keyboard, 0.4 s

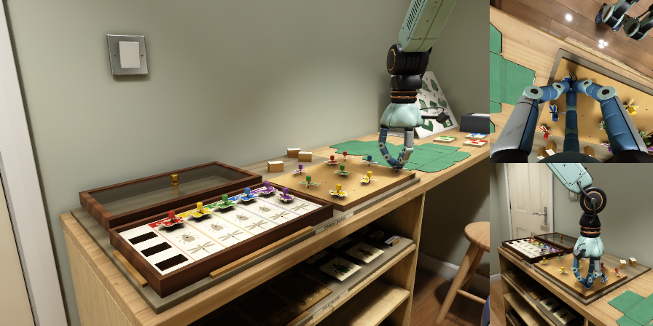R 388 234 833, 0 100 -1, -84 0 -55, 5, tips 0 -12 146, 9 5 145, -8 5 146. Base. Camera 291, -1 27 96, 100 3 0

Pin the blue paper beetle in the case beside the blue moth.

> r11 x5
